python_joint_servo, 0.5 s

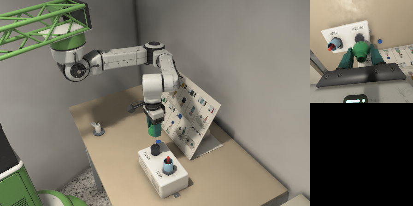R joints 12 83 86 118 -87 -97 -113, 456 -344 973, 0 1 -100, 28 96 1, 49. Torso joints 399. Base. Camera -113 -1020 1758, 53 61 -59, 73 -68 -5
arm.servo_j([0.202, 1.454, 1.496, 2.062, -1.511, -1.700, -1.973])
arm.gripper.move(0.049)
torso.move(0.399)
base.move(0.000, 0.000, 0.000)

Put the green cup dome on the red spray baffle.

arm.servo_j([0.478, 1.452, 1.497, 1.738, -1.468, -1.666, -1.924])
arm.gripper.move(0.040)
torso.move(0.400)
